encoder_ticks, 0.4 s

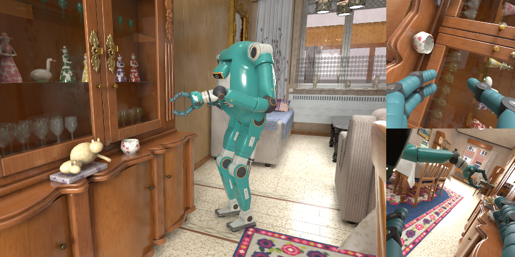R joints -28 12 -19 129 85 -53 -20, 210 -1 500, 38 92 -7, 84 -32 44, 126, tips 0 -75 146, 12 74 147, -12 74 147. L joints 10 27 9 103 60 -40 158, 554 316 523, 89 -36 -28, 32 5 95, 45, tips 0 33 145, 12 -29 146, -12 -29 146. Torso joints 486. Camera 918 1566 652, -34 -92 -18, -94 35 0
1729,2184,1829,3517,3010,1444,1825,126,0,-75,146,12,74,147,-12,74,147,2161,2357,2150,3221,2727,1588,3842,45,0,33,145,12,-29,146,-12,-29,146,486

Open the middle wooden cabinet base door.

1705,2185,1823,3497,3035,1445,1770,126,0,-75,146,12,74,147,-12,74,147,2220,2298,2173,3158,2729,1526,3883,50,0,35,146,12,-33,147,-12,-33,147,486
